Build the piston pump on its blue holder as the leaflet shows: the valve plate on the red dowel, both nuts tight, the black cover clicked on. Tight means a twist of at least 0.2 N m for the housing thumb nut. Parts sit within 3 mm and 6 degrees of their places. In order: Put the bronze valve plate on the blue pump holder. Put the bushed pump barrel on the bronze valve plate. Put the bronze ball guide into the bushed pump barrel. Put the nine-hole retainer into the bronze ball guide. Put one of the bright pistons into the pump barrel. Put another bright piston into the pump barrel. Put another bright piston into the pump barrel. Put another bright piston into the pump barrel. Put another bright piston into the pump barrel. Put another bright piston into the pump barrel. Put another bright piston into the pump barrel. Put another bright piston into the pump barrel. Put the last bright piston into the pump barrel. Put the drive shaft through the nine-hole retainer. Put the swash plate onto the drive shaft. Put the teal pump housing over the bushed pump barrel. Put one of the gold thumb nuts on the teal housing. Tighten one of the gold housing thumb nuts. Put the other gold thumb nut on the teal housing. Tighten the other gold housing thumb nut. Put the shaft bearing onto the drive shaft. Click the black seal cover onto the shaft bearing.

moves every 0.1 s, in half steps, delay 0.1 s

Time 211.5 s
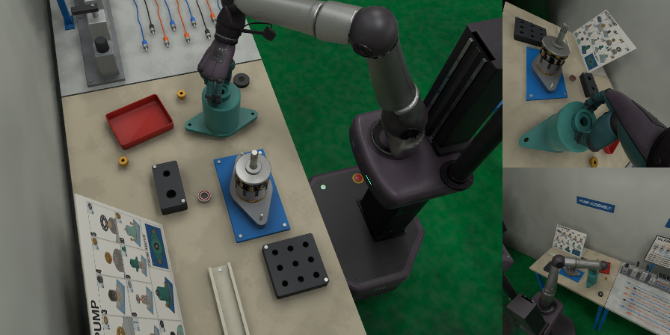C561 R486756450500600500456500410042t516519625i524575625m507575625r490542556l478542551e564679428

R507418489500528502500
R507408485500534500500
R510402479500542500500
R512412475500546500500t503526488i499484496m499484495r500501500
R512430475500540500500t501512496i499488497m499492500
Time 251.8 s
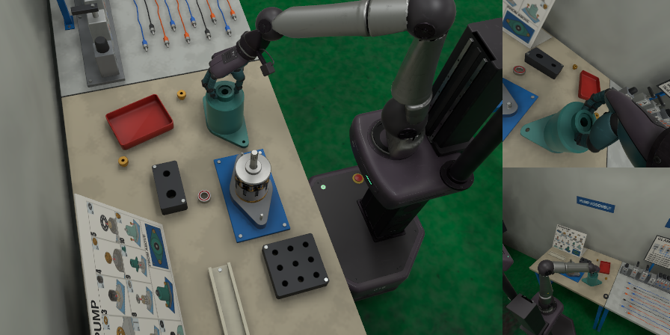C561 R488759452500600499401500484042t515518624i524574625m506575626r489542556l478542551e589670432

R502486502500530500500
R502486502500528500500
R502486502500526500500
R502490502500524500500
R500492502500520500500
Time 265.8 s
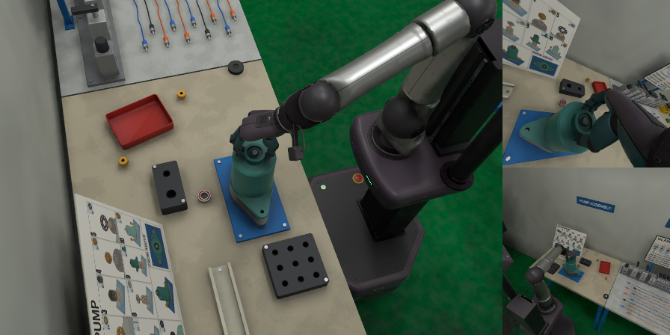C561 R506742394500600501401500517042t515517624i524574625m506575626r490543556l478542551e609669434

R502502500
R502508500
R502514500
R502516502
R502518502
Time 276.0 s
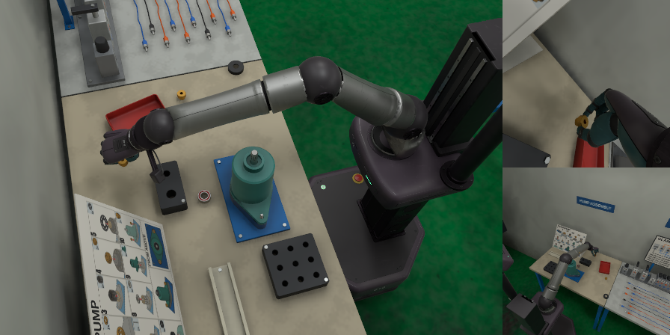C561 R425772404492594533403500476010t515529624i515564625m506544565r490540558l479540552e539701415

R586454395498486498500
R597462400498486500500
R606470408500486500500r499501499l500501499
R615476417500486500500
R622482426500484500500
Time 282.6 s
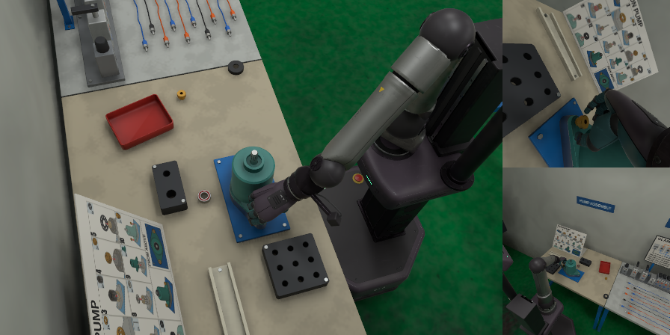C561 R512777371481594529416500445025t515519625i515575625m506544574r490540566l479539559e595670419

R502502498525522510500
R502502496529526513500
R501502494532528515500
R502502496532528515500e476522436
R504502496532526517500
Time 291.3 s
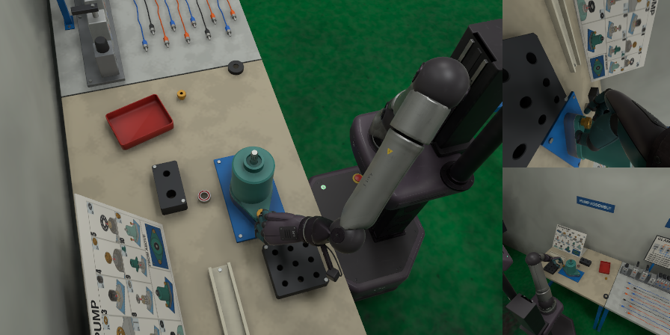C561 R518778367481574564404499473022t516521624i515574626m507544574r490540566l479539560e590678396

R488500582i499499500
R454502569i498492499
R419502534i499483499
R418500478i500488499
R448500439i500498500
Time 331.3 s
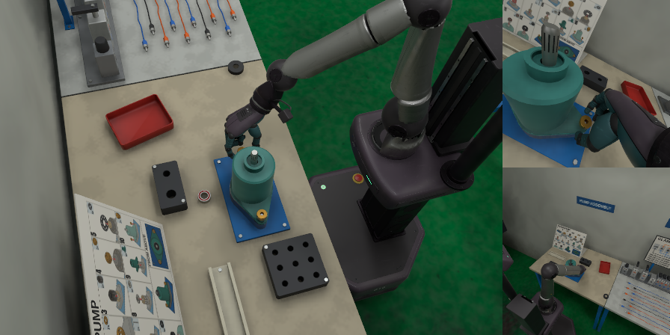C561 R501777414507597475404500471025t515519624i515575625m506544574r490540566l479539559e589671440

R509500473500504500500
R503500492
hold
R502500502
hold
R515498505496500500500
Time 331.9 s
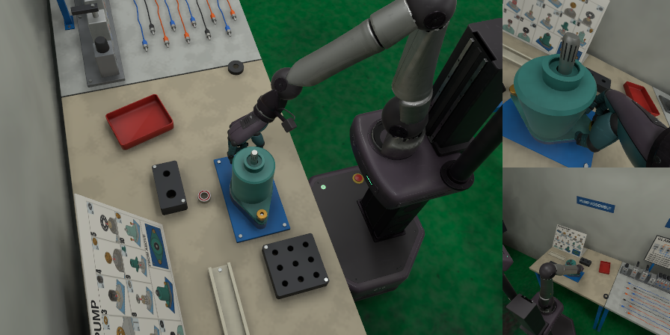C561 R502777410506597475404500473025t515519624i515575625m506544574r490540566l479539559e591670439

R535500513492500499500
R539500532488500497500
R524500558484500496500
R499500574481500494500
R484500580481500494500
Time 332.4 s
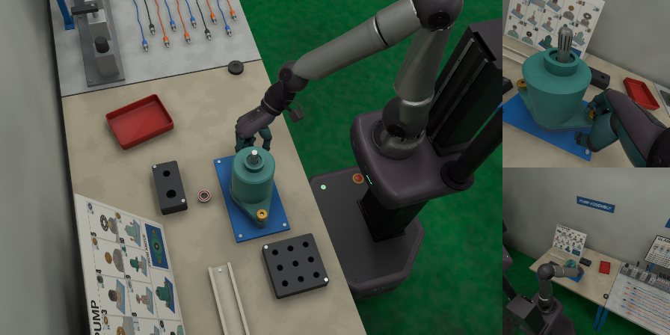C561 R507777414508594468404499473026t515519624i516577626m506544574r490540566l479539559e593670439

R454500569484502496500i498495499
R419500540484504496500i497486499
R416500486482502496500i499488499
R442502445482500496500i499498500
R483502427483500496500i500501500
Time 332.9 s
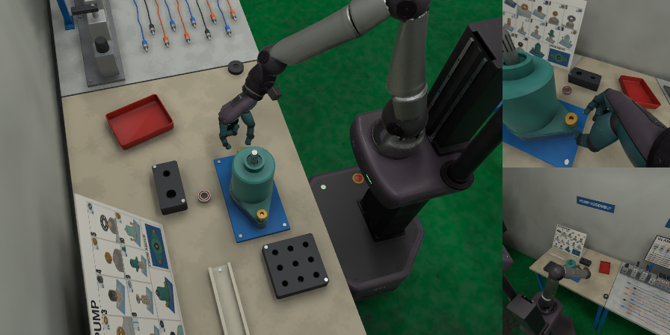C561 R495777421512589456404499473024t515519624i515572625m506544574r490540566l479539559e582673448

R513500426483500496500i500503500
R545502441482500496500
R583506470482502496500t512510501
R586504520482502496500t508511500
R558502561482502496500t501503500
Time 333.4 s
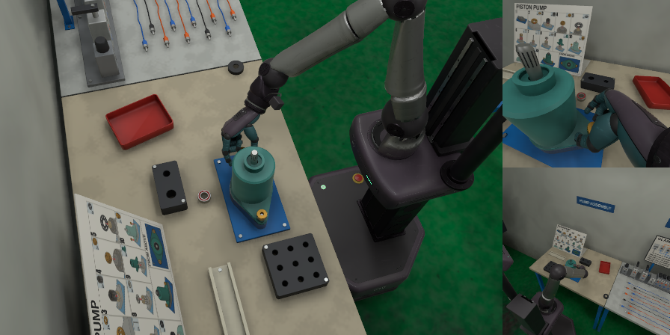C561 R502778410515583446404500473025t516519624i515575625m506544574r490540566l479539559e580674449

R518500579481500494500t499499500
R488502582481500494500t498498500
R458502570485502495500i499491500
R425502533490502497500i499485500
R418500482
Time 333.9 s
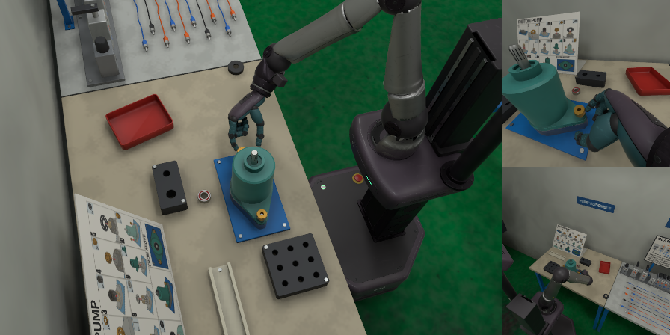C561 R503777423517575436404499473026t516519624i515576626m506544574r490540566l479539559e579676455

R442500441i499499500
R485498423i500502500
R515498422i500502500
R546500437t505504501
R583504466t510511501
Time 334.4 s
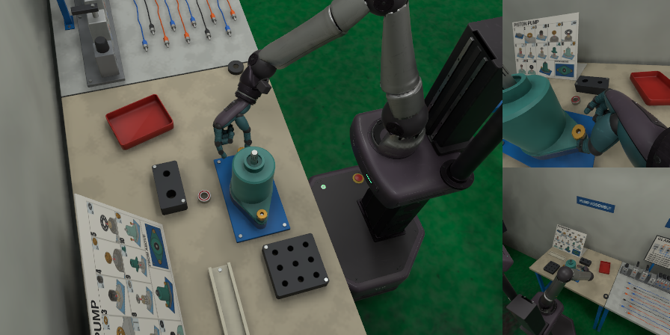C561 R495777414518574435404500473035t509509624i515574626m506544574r490540566l479539559e573678456

R586502518t506510500
R560498559t501503500
R519498577t499500500
R491500579
R460500566t499499500i499491499
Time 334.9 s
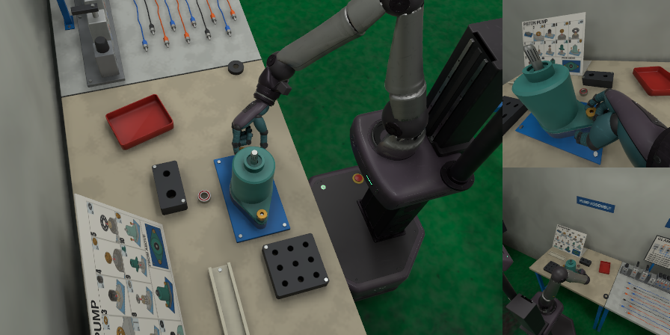C561 R506778417518574435404499473029t516520625i517585626m506544574r490540566l479539559e580675454

R424500529i499485499
R416500480i499490499
R442500441i499499500
R485498425
R515498424i500502500
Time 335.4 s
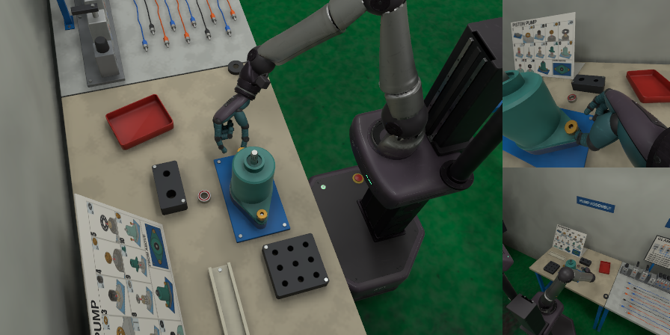C561 R494778419518574435404500474025t513518625i515573625m506544574r490540566l479539559e572679458

R546500437
R583502466t511510500
R588500516t508511499
R560500559t501502500
R519500575
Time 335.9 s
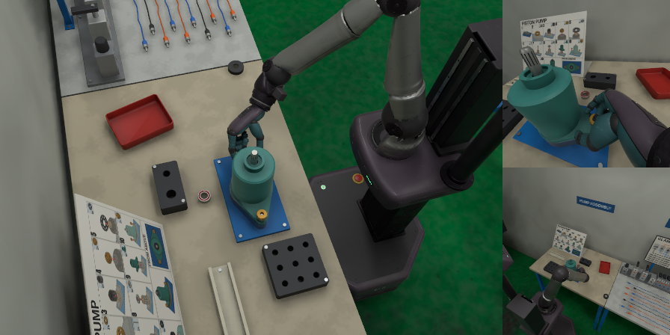C561 R505778412517574435404499474023t517521624i515574625m506544574r490540566l479539559e578675453

R489500579i500499500
R460500566t499499500i499491499
R425498531i499484499
R418498480i500490499
R442500441i500499500
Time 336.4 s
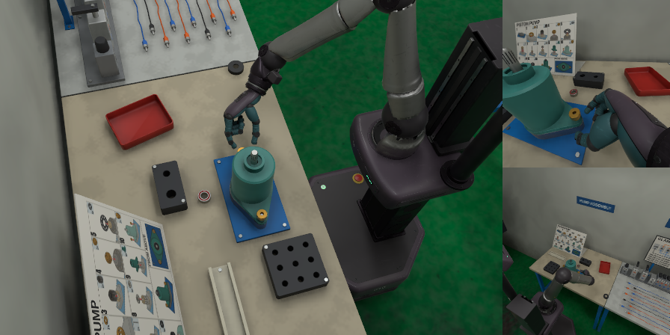C561 R499778424517574435404499474024t515519624i515573625m506544574r490540566l479539559e577677457

R485500425
R513498424i500502501
R524500431
R517504448t509511501i500501500
Rt506513500
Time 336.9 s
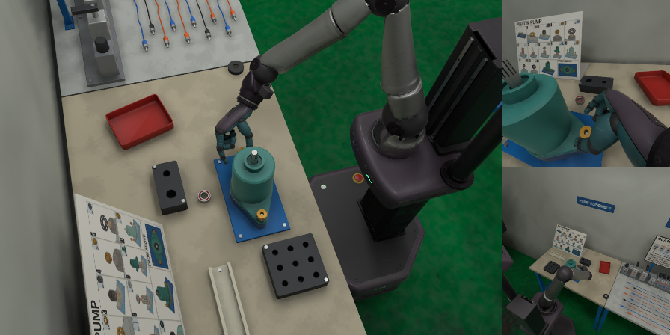C561 R496778411518574435404500473031t513513624i515574626m506544574r490540566l479539559e573678455

R502500496t502506500
R502498500t499500500
hold
R510498501
R547498514
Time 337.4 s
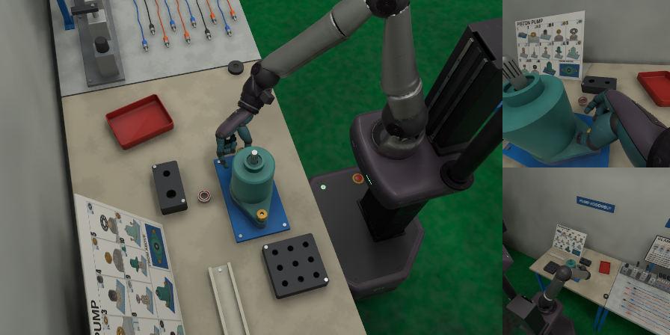C561 R496778409517574435404500474024t515520625i515574625m506544574r490540566l479539559e573678454

R583498528t500499500
R573498553
R537500571
R499502578
R475502577
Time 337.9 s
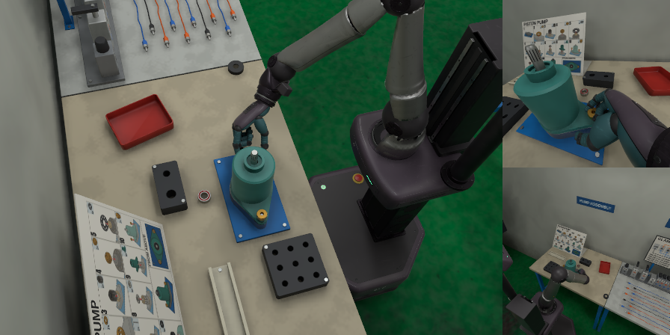C561 R507778416517574435404499473029t515519625i517583626m506544574r490540566l479539559e580675453

R442500550i499486499
R416498506i499484499
R426500457i500495500
R463500429i500501500
R502498421
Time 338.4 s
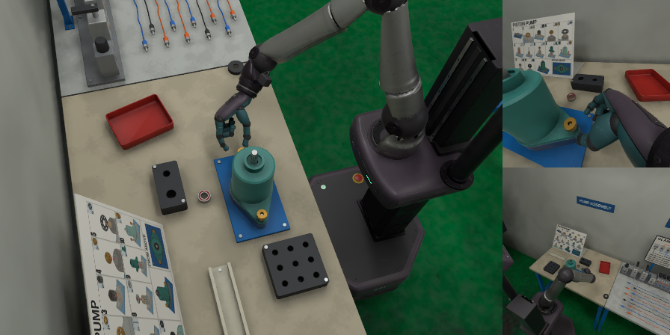C561 R494778420518574435404500473024t515519625i515572625m506544574r490540566l479539559e573679458

R527498429
R563502450t508507500
R589502489t508513500
R576500541t502505500
R541498570t499501500
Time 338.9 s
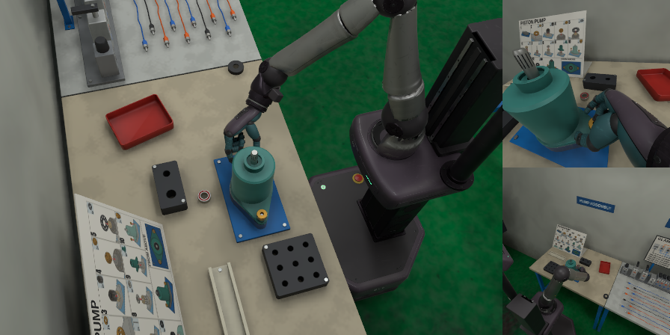C561 R504778411517574435404500474024t516520624i516574625m506544574r490540566l479539559e577676454

R501500578t499499500
R475500577i498495500
R442500550i498488500
R416498508i499485499
R426500459i500495499
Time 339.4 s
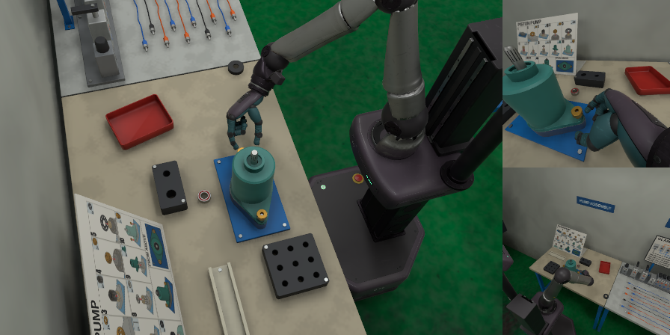C561 R501778424517574435404499474025t515520624i515575626m506544574r490540566l479539559e578677457

R463500429i500500499
R502500421i500502500
R527498427
R565502449
R589502487t510512501
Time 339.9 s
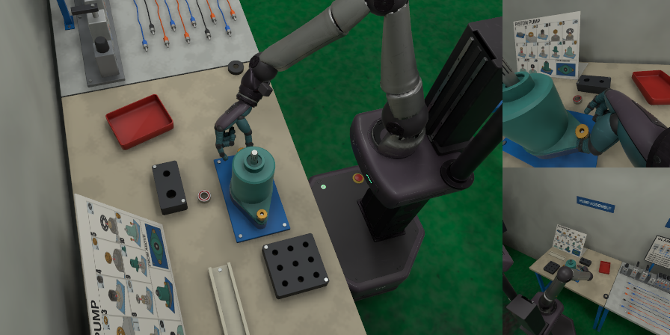C561 R496778412518574435404500473032t511512624i515574625m506544574r490540566l479539559e573678456

R576500541
R541498570t500501500
R501500578
R477500576i499495500
R442498550t499499500i499487500e465524535
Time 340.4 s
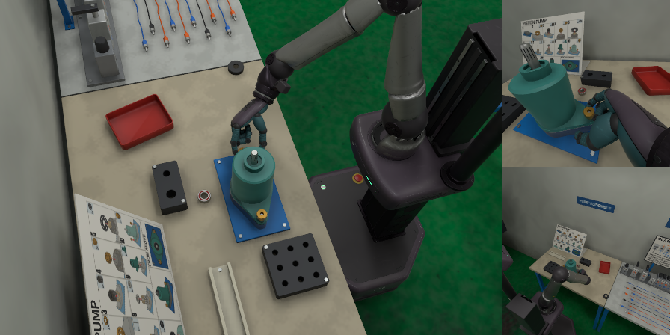C561 R505778419518574435404499473030t516520625i516586626m506544574r490540566l479539559e580675454

R416498506i500486499
R426500459i500496500
R463500431i500501500
R502498421
R527498429
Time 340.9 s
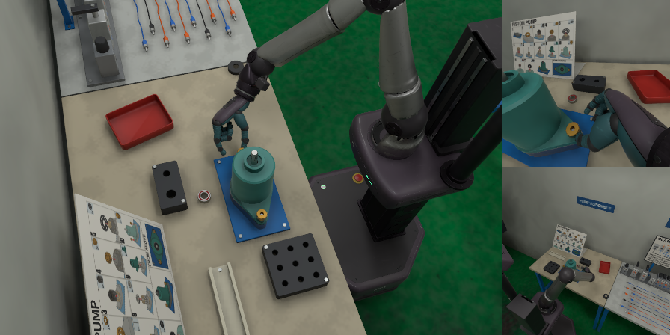C561 R494778418517574435404500474028t510515624i515573626m506544574r490540566l479539559e572679459

R565502449t509507501
R589500489t512513500
R576500541t504506500
R539498571t500501500
R501500578t498499500
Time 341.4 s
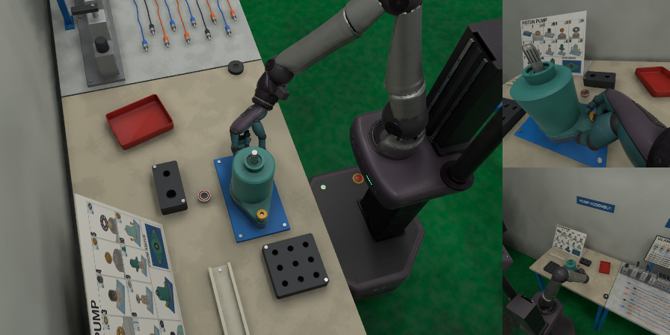C561 R506778414517574435403499474023t517521624i516575626m506544574r490540566l479539559e580675454

R477502576
R442500550t499499500i499487499
R416498506i499485499
R426498459i500496500
R463500429i499500500
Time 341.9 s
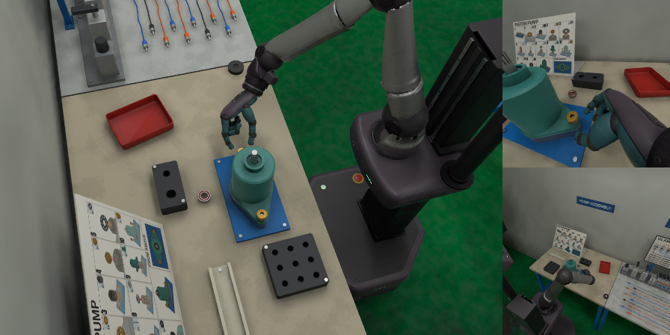C561 R497778423517574435404499474024t515519625i515572625m506544574r490540566l479539559e576678459

R502498421i500502500
R521498426
R522502438t509506500
Rt512513500
Rt506510499
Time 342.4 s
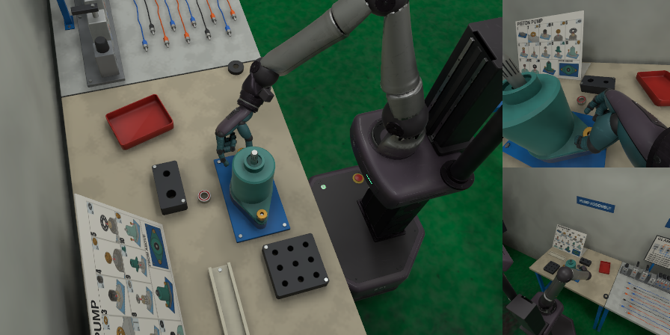C561 R496778409518574435404500473028t514516624i515574625m506544574r490540566l479539559e573678456

Rt501503500
Rt498499500
hold
R527498506
R568498520
R582498540
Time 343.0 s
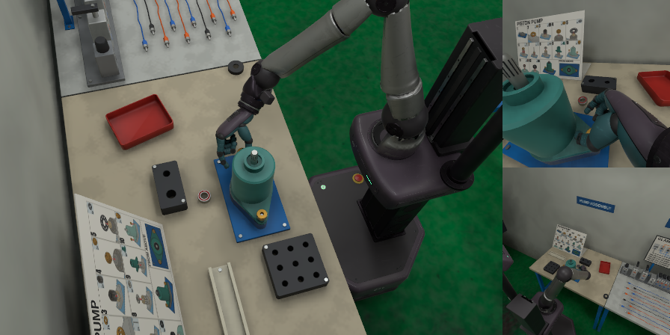C561 R497778409517574435404500474024t516520624i515574625m506544574r490540566l479539559e574678456

R558500563
R517500575
R489502577
R458502566i498491499
R425500531i498484499
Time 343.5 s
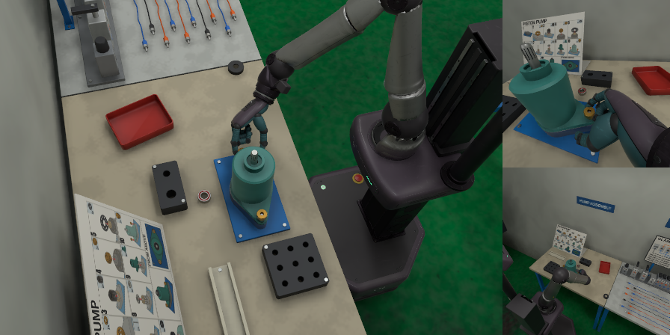C561 R505778419518574435404499473031t516520624i517588626m506544574r490540566l479539559e580676456

R418500480i500490499
R442500441i500499500
R485500423
R513498424
R546500437t505504501i500501500
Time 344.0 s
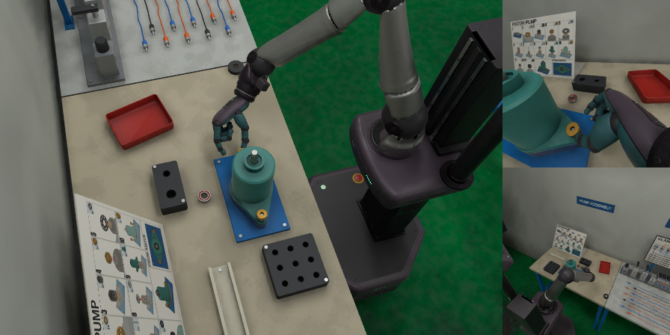C561 R493778418517574435404500474028t510516624i515573625m506544574r490540566l479539559e572679459

R583502466t512509501
R588498514t511512500
R560498559t502503500
R519498575t499499500
R491500577
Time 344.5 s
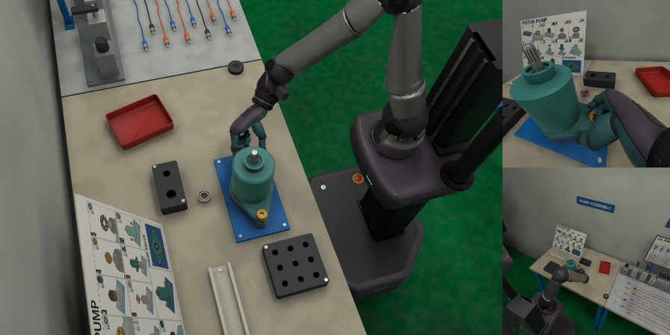C561 R506778414517574435404499474023t517521624i515575625m506544574r490540566l479539559e580675455

R456500568
R423500535i497484499
R416500484i499488499
R444500441i500498500
R485500423i500502500
